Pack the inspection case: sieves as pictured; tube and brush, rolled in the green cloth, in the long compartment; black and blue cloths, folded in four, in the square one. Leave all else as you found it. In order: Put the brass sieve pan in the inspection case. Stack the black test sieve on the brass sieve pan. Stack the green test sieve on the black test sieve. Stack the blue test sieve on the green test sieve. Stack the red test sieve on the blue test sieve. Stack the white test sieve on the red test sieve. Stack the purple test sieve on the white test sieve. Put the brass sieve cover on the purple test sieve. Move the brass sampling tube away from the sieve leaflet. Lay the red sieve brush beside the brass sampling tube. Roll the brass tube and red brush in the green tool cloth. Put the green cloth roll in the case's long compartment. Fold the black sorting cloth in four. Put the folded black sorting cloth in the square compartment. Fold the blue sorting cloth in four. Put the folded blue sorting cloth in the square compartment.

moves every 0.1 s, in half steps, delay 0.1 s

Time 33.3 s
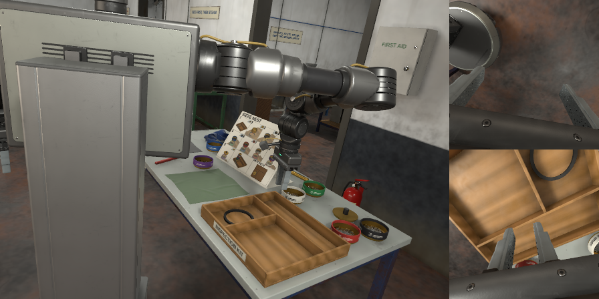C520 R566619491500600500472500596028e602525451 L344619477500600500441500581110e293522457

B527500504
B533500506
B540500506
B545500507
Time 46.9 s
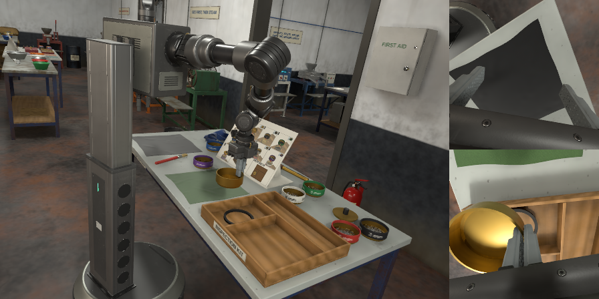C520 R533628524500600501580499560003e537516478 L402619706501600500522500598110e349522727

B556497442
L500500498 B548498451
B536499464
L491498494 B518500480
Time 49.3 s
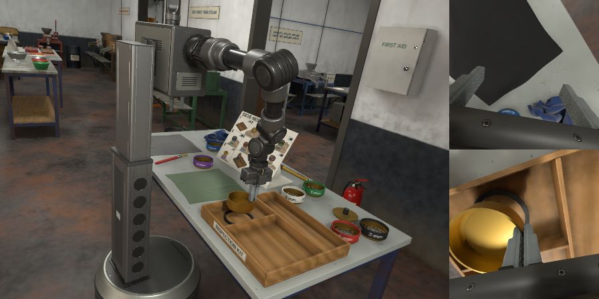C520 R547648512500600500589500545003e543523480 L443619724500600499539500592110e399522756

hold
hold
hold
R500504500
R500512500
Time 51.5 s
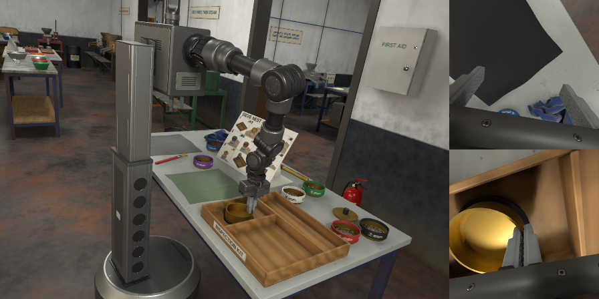C520 R547660512500600500589500545003e551532487 L442619724500600499539500592110e399522756

hold
R500508500
R500504500
R500500500
R500498500
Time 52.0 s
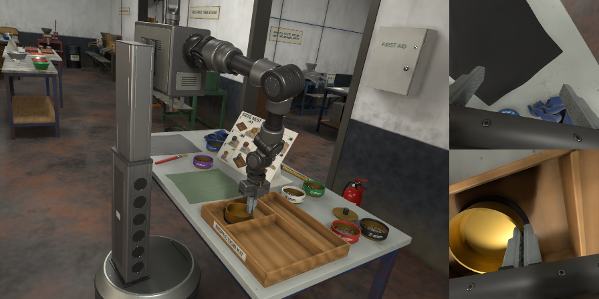C520 R547660512500600500589500545003e551532487 L442619724500600499539500592110e399522756

R500494500
hold
R500494500
hold
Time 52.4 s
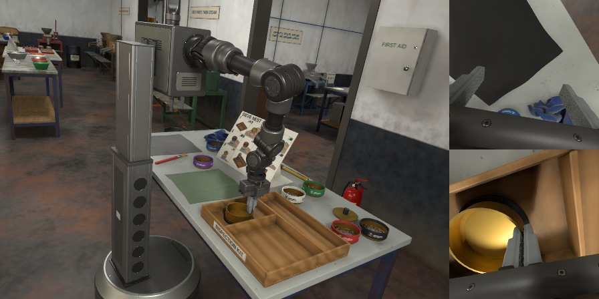C520 R547659512500600500589500545003e551531487 L443619724500600499539500592110e399522756

hold
hold
R498496500
R498492502
R500490502
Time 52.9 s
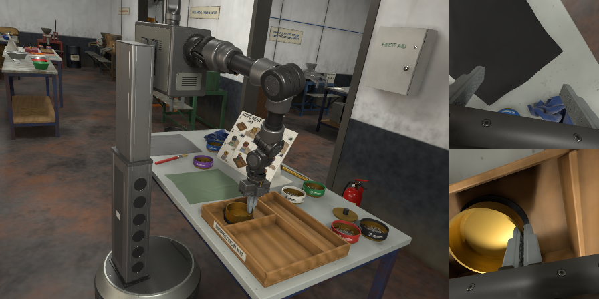C520 R547659512500600500589500545003e551531486 L443619724500600499539500592110e399522756

R500492500
R500500500
R500510500
R500516500
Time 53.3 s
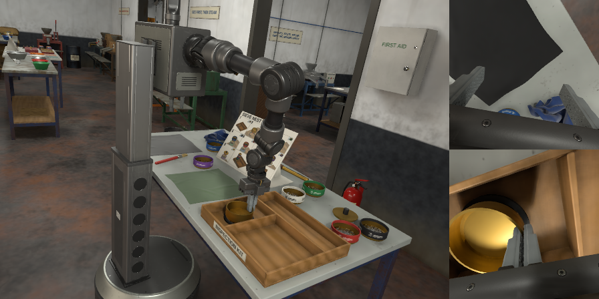C520 R547658512500600500589500545003e550530486 L443619724500600499539500592110e399522756

R498516500
R498516500
R498516500
R498520500
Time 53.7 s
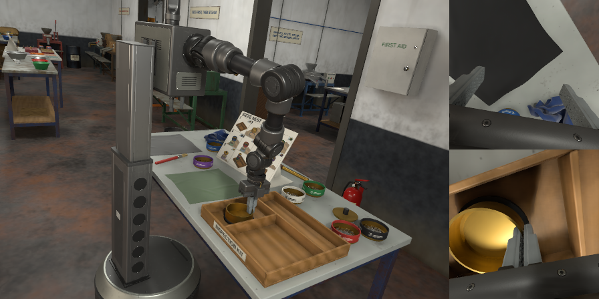C520 R547660512500600500589500545003e551532487 L442619724500600499539501592110e399522756

R498522500
hold
R498522500
hold
hold
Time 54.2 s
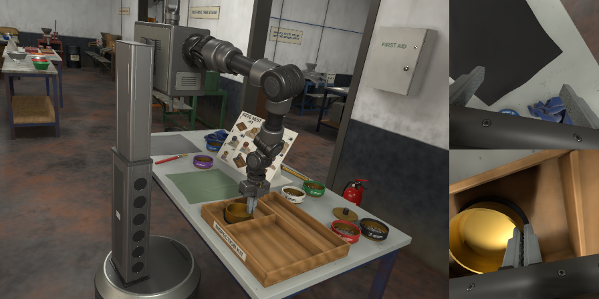C520 R547660512500600500589500545003e551532487 L442619724500600499539501592110e399522756

R498514500
R498506500
R498500500
R498496500
R498494500
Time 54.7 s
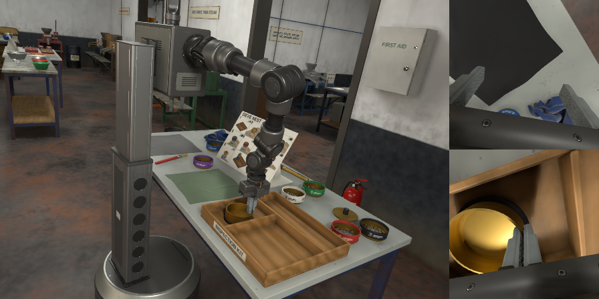C520 R547660512500600500589500545003e551532487 L443619724500600500539500592110e399522756

hold
hold
hold
hold
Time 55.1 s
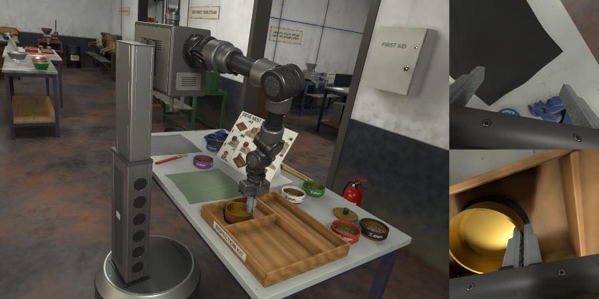C520 R547659512500600500589500545003e551532487 L442619724500600499539500592110e399522756

R500502500
R500504500
hold
hold
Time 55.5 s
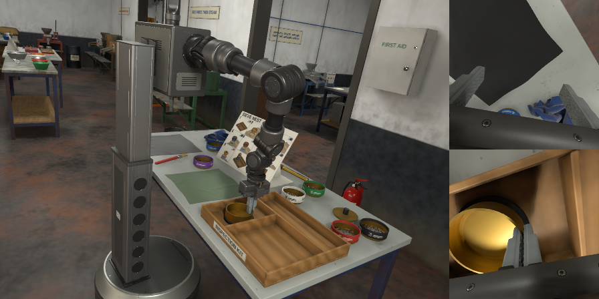C520 R547660512500600500589500545003e551532487 L443619724500600499539500592110e399522756

R500500500
hold
hold
R500500500500500500523
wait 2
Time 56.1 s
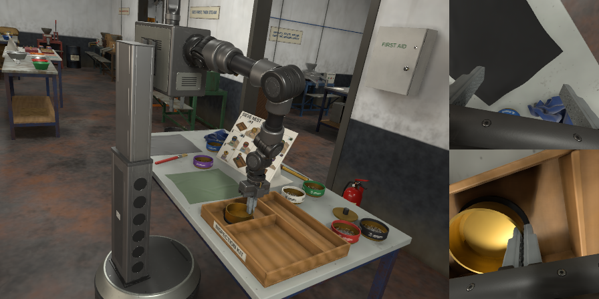C520 R547660512500600500589500545004e551532487 L443619724500600499539500592110e399522756

hold
hold
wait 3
R503458496
R503416492
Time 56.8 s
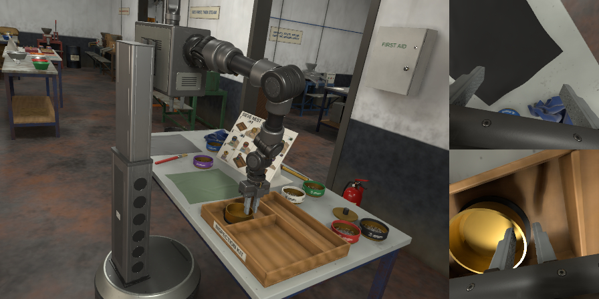C520 R547660512500600500589500545026e550531486 L443619724500600499539500592110e399522756

R504394488
R501410492
R501444496
R502478498
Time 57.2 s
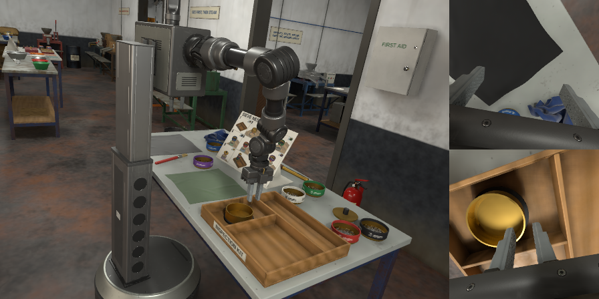C520 R547643511500600500589500545026e542519479 L442619724500600499539500592110e399522756

R502498500
hold
hold
hold
